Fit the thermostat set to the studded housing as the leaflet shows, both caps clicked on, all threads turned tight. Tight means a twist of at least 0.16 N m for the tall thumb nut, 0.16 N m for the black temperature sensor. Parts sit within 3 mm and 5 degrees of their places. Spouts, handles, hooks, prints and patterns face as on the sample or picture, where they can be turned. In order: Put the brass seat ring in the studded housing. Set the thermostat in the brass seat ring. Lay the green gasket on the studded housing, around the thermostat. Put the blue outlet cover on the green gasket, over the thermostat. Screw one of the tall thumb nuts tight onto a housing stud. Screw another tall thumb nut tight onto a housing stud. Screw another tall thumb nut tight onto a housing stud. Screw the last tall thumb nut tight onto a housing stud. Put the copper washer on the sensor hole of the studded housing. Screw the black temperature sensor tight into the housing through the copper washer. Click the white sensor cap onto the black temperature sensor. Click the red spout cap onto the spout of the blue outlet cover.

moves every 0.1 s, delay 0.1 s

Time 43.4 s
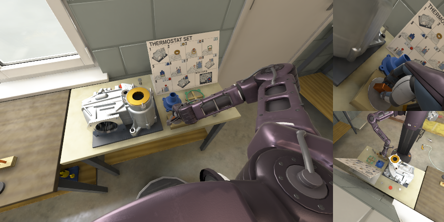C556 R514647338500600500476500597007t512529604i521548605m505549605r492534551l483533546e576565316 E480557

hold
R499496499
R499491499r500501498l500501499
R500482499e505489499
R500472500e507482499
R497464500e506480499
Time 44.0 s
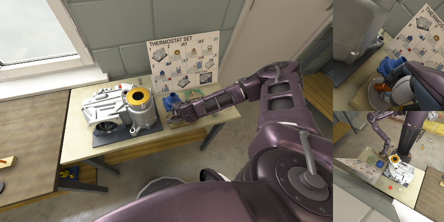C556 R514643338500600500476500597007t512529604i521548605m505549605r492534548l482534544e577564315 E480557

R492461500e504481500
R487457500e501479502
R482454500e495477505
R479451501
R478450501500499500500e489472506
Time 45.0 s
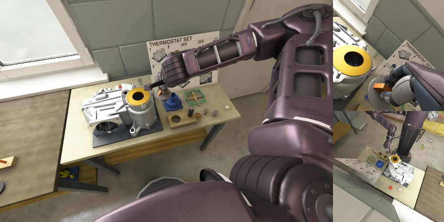C556 R497596340500600500475500597007t512529604i521548605m505549605r492534548l482534544e570535319 E480557

R457483503e456473506
R453500504e451490510
R455512504500499500500
R465515503
R476512501
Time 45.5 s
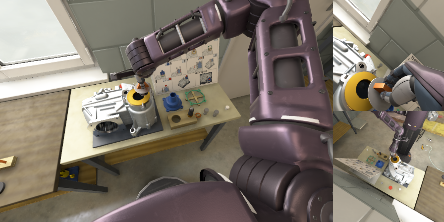C556 R476593342501600500474500596007t512529604i521548605m505549605r492534548l482534544e548524323 E480557

R487505500
R495501499
hold
hold
hold
hold
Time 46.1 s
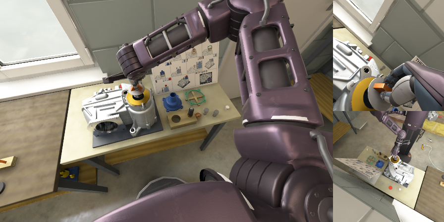C556 R472595342500600500473500596007t512529604i521548605m505549605r492534548l482534544e541526324 E480557

hold
R500499498
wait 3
R499504499501501498500
R498509498502502497500
R498514498
R498514499
R500513499
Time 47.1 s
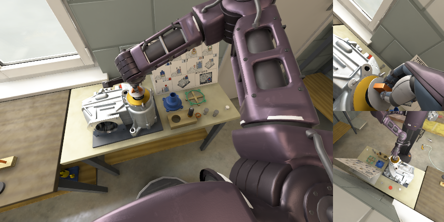C556 R471599342503600502475499597007t512529604i521548605m505549605r492534548l482534544e539528325 E480557

R500510499
R499508498
R499506499t503517494i497490497m499491496r500501499l500501499
Rt501506499i499497499m500497499l500501500
Rt500499500i500501500m500501500r500499500l500500501
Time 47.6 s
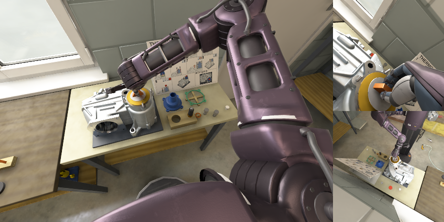C556 R471604342503600502475499597007t512529604i521548606m505549605r492535548l482534544e538532326 E480557

Rt500497500i501503500m500503500r500499501l500499501
Rt500496500i500505500m500505500
Rt500491499i500511499m500510499r500500502l501499502
Rt500494500i499508500m500508500r500501504l501499503
Ri499505500m500504500r500500504
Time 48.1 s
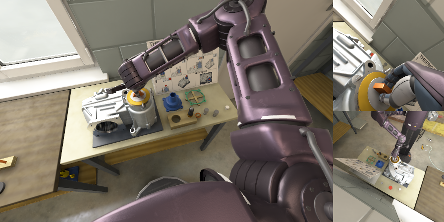C556 R471604342503600502475499597018t512523605i521554606m505554606r492534549l482533545e538532326 E480557

hold
Rl500500501
Rr500500502l500500501
Rl500500501
Rl500500501
Rr499500502l500500502
hold
Rr500500501
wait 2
R499496498
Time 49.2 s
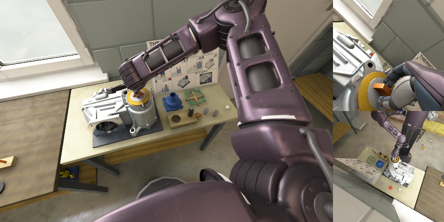C556 R471604342503600502475499597027t512519605i520559606m505558605r492534555l482533550e538532326 E480557

R499491498e500492498
R499484499e502488497
R499480499e502485496
R500482499500500499500e502487496
R500487499e501491497
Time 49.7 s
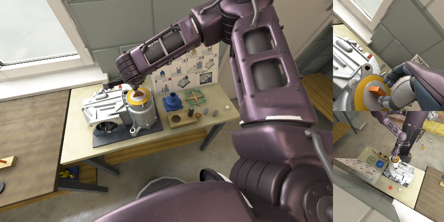C556 R471598342503600502475499597027t512519605i520559606m505558605r492534555l482533550e538528325 E480557

R499493499e501497499
hold
hold
hold
Rt500495501i500508500m500504500r500500501
Rt500478501i500526498m500518500r499501513l500499504
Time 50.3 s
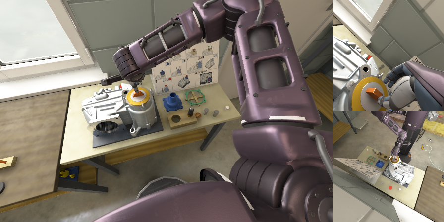C556 R471596342503600502475499597027t512519605i520559606m505559605r492534555l482533550e539526324 E480557

Rt499462494i499540491m499531497r497519535l499506525
Rt499459485i498538487m498542488r495554538l495534538
Rt499470484i498527486m498535486r497569520l490566520
Rt499484488m499522488r500558498l492566495
Rt501493494l497539485
